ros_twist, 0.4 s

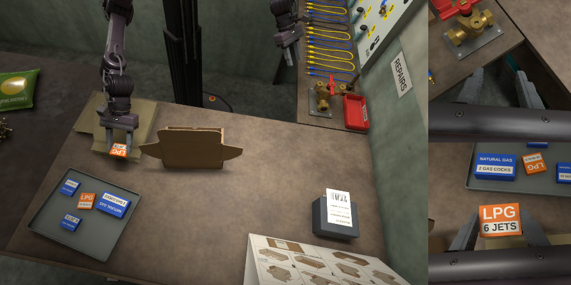R 317 -578 128, 42 -51 -75, -77 -64 0, 55. L 444 151 185, 62 0 -79, 0 -100 0, 44. Base. Camera 798 -597 857, -35 33 -87, 65 76 3

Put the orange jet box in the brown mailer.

right_twist: {linear: {x: 0.092, y: 0.249, z: -0.008}, angular: {x: 0.00, y: 0.01, z: 0.15}}
right_gripper: {position: 0.053}
left_twist: {linear: {x: 0.000, y: 0.001, z: 0.000}, angular: {x: 0.00, y: 0.00, z: 0.00}}
left_gripper: {position: 0.044}
cmd_vel: {linear: {x: 0.000, y: 0.000}, angular: {z: 0.000}}
